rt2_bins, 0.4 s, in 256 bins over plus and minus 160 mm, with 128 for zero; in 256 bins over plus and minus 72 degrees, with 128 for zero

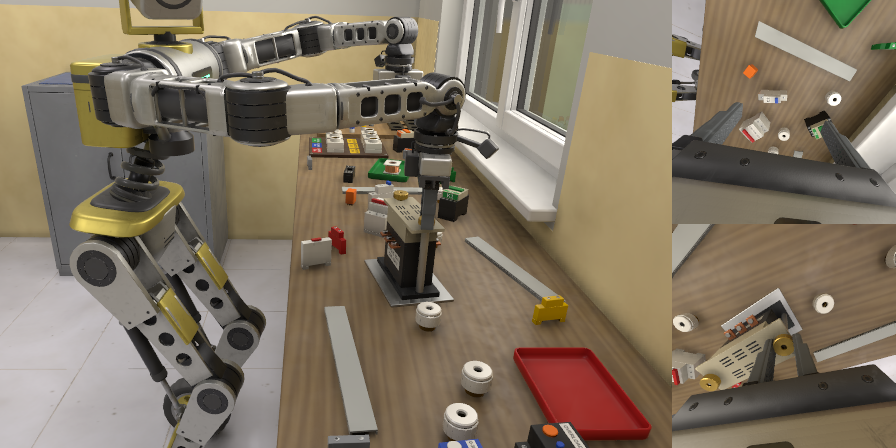R 563 -221 158, 0 0 -100, 0 -100 0, 25. L 505 249 224, 0 0 -100, 95 31 0, 110. Base. Camera 480 -1080 502, -8 92 -39, 99 10 3

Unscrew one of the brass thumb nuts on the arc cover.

0 128 128 128 128 128 150 171 128 128 128 128 128 128 0 128 128 128
